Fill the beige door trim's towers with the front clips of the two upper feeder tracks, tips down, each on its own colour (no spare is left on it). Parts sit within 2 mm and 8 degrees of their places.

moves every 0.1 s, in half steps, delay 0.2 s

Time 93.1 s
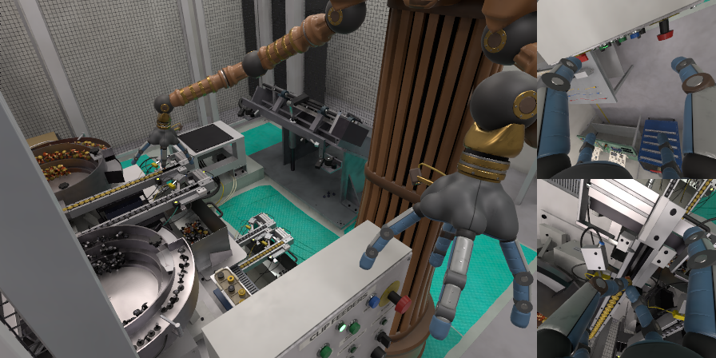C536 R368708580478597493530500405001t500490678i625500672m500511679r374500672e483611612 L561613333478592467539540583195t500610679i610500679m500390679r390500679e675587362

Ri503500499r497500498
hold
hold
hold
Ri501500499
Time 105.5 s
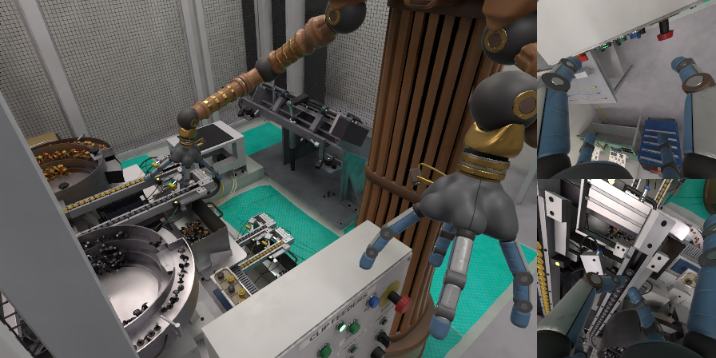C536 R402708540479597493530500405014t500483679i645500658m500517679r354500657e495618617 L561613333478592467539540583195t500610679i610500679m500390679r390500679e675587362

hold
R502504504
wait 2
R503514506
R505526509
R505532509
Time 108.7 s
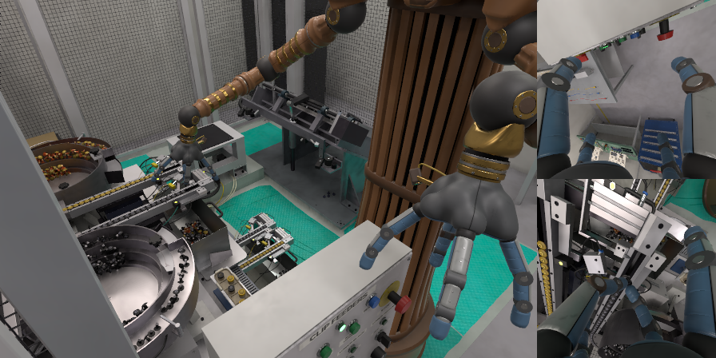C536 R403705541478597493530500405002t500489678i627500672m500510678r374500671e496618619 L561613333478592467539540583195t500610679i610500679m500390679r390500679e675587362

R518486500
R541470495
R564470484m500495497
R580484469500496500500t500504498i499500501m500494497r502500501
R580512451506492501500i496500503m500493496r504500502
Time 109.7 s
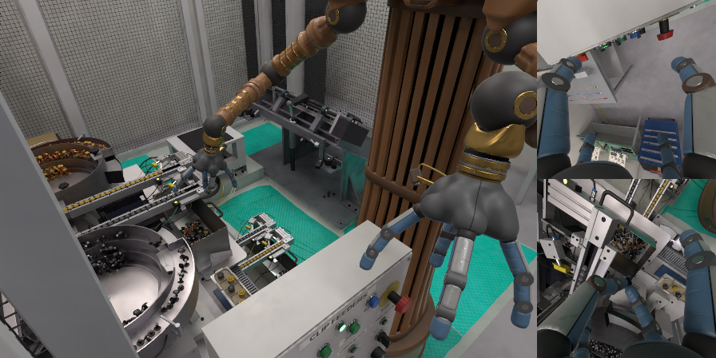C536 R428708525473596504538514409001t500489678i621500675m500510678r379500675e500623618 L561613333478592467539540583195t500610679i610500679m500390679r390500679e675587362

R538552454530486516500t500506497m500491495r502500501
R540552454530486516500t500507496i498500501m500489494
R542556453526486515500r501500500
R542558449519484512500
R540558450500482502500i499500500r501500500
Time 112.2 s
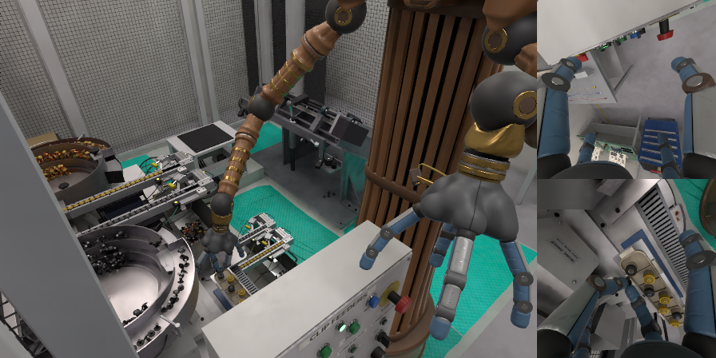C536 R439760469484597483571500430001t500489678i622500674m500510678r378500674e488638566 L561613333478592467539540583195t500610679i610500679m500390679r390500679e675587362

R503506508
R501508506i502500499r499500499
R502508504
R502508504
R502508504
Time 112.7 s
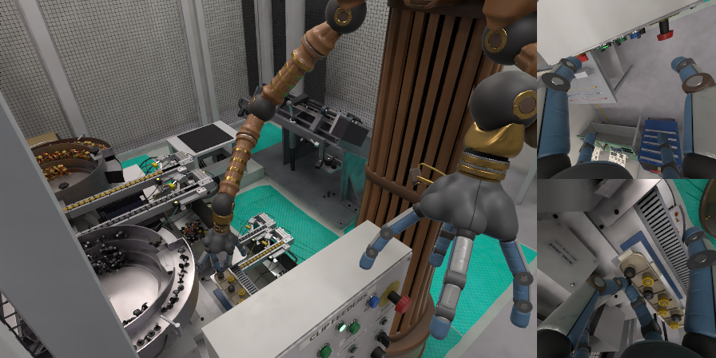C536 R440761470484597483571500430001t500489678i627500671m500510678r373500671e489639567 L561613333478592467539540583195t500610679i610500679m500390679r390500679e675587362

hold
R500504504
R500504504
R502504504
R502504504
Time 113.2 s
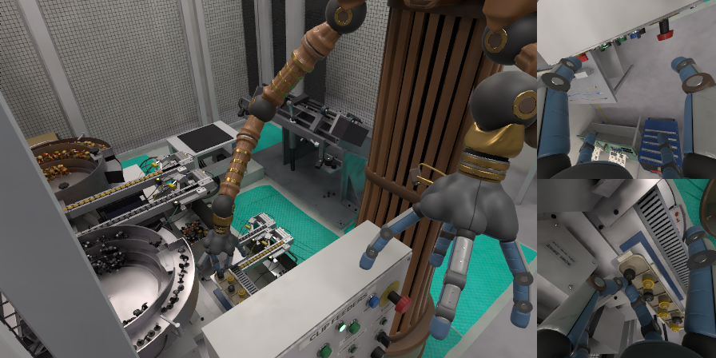C536 R439763470484597483571500430001t500489678i628500671m500510678r372500671e489639566 L561613333478592467539540583195t500610679i610500679m500390679r390500679e675587362

R502506504
R502506504
R502508504
R502506504
hold
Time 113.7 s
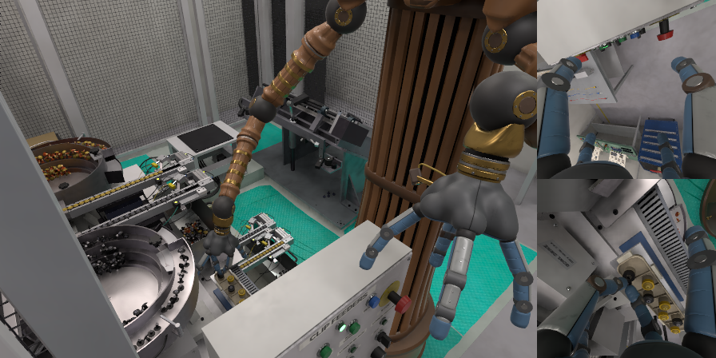C536 R440764469484597483571500430001t500489678i628500671m500510678r372500671e490640565 L561613333478592467539540583195t500610679i610500679m500390679r390500679e675587362

hold
hold
hold
R502498504
hold
R501500506
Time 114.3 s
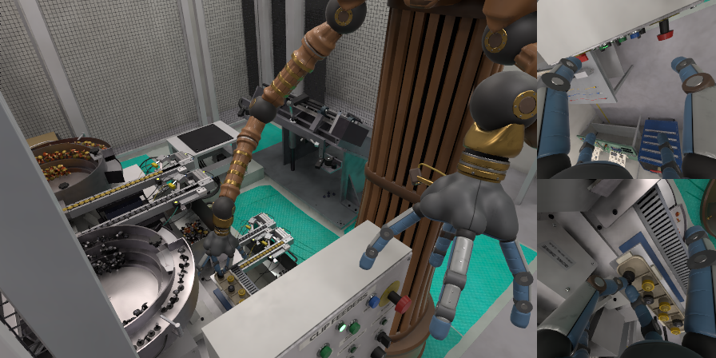C536 R440764469484597483571500430001t500489678i628500671m500510678r372500671e490640565 L561613333478592467539540583195t500610679i610500679m500390679r390500679e675587362

hold
hold
R502508504
R502516504
R502518504
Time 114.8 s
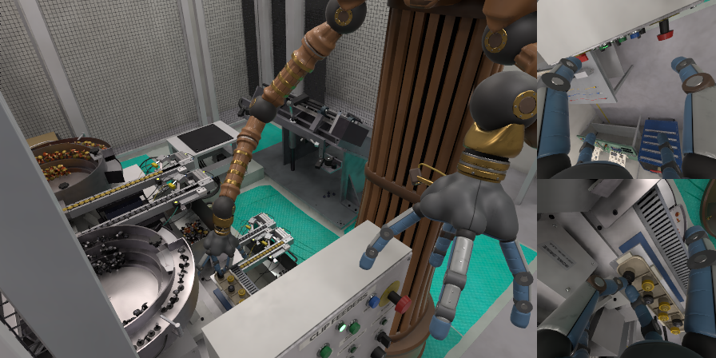C536 R440764470484597483571500430001t500489678i628500671m500510678r372500671e490640565 L561613333478592467539540583195t500610679i610500679m500390679r390500679e675587362

R502514504
R503510504
Ri500500499
R502506504t500501499i505500497m500499498r495500497
Rt500497500i513500491m500503500r488500491
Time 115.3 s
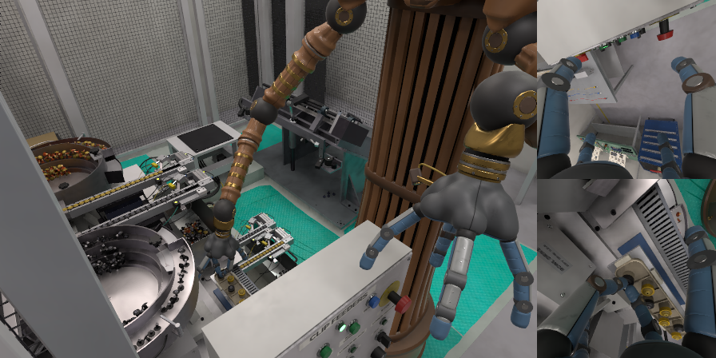C536 R440768470484597483571500430001t500489678i628500671m500510678r372500671e491641563 L561613333478592467539540583195t500610679i610500679m500390679r390500679e675587362

Rt500495501i516500488m500506501r484500488
Rt500494501i512500490r487500490
Rt500494502m501507502
R501500506t500494503m501507502e486492464
R503482506t500497502
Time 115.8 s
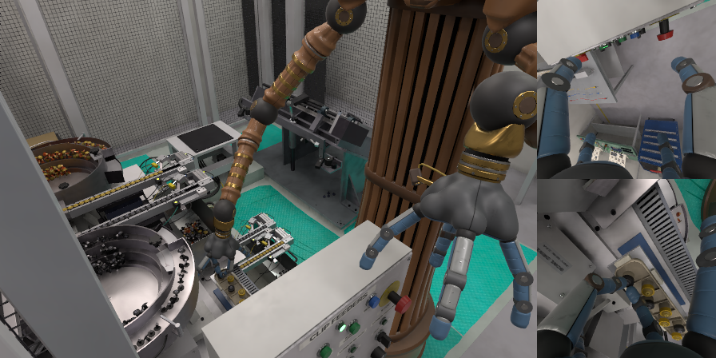C536 R440768470484597483571500430006t500487677i644500659m499512677r355500658e491641563 L561613333478592467539540583195t500610679i610500679m500390679r390500679e675587362

R505460509t500501500m500502501
R519444526500500498500m500499500
R533436546500500500500t500498499m500502500e490482551
R539434561495502505500t500491500m500508500e480464570
R540436569491506511500t500486500m500513500e472448579
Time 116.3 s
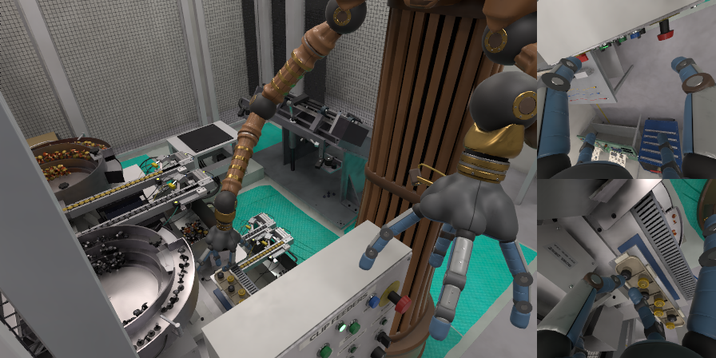C536 R443758473484597483571500430015t500484679i646500657m500518679r354500657e490639570 L561613333478592467539540583195t500610679i610500679m500390679r390500679e675587362

R527434574488508513500t500484500m500516500e490456583
R511432574488508515500t500485500m500515500
R495428572486508516500t500491500
R484424569484508518500m500506500
R476422568481510520500
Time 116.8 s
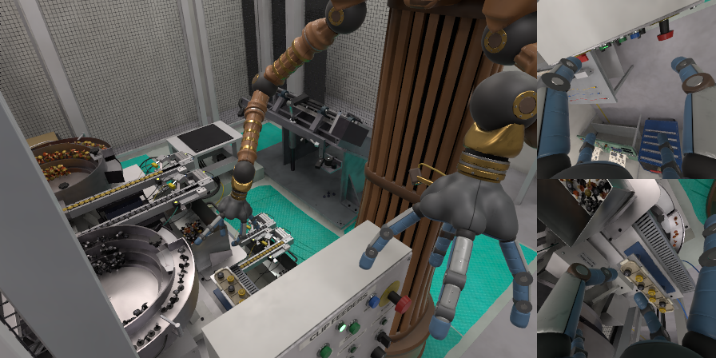C536 R449738491470592475567502425054t500462679i646500657m500536679r354500657e492629600 L561613333478592467539540583195t500610679i610500679m500390679r390500679e675587362

R472424567481510520500
R472428563484508518500e516462552
R473432559486506514500e489446541
R478446548489504511500e477448525
R482460536493504507500e476464511
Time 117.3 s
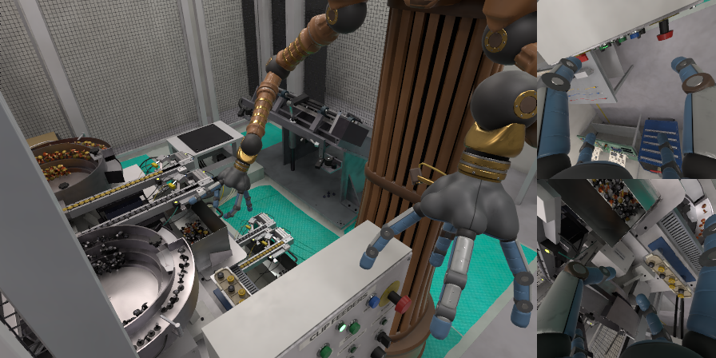C536 R442715509451580464560500420060t500461679i646500657m500540679r354500657e506617629 L561613333478592467539540583195t500610679i610500679m500390679r390500679e675587362

R489478521
R497494510498500502500
hold
hold
hold
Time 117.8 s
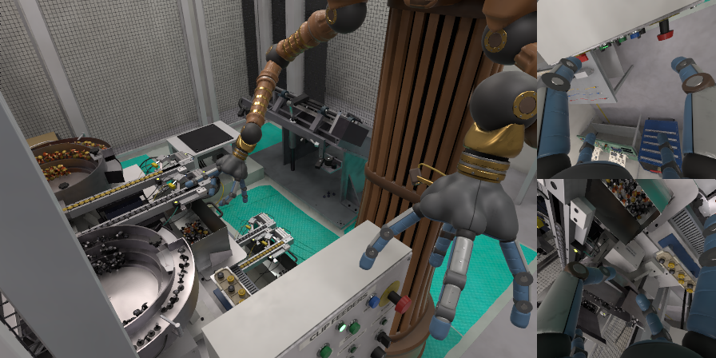C536 R439708513448577462558500419060t500461679i646500657m500540679r354500657e507611633 L561613333478592467539540583195t500610679i610500679m500390679r390500679e675587362

hold
R500504504
hold
R500504504
hold
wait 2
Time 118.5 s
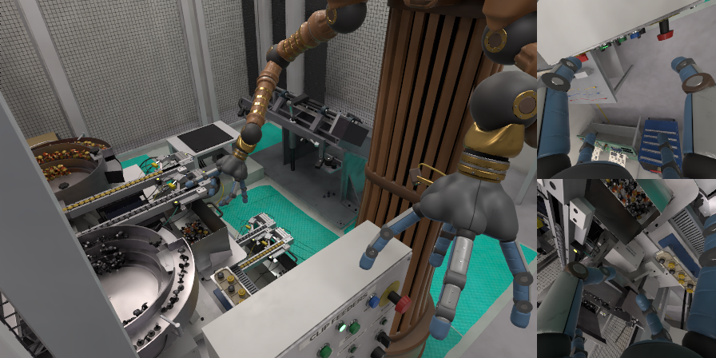C536 R439709513448577462558500419060t500461679i646500657m500540679r354500657e507612633 L561613333478592467539540583195t500610679i610500679m500390679r390500679e675587362

hold
hold
hold
hold
hold
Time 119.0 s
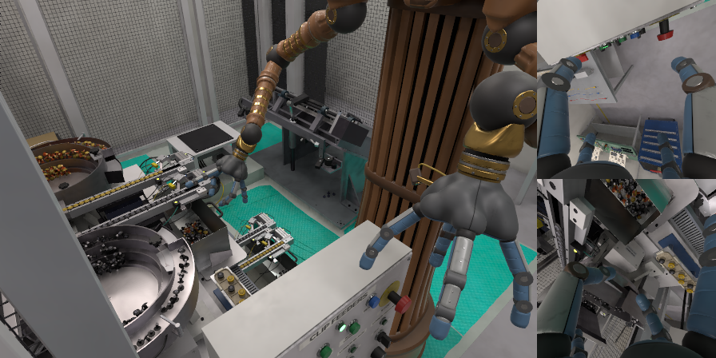C536 R439709513448577462558500419060t500461679i646500657m500540679r354500657e507612633 L561613333478592467539540583195t500610679i610500679m500390679r390500679e675587362

done
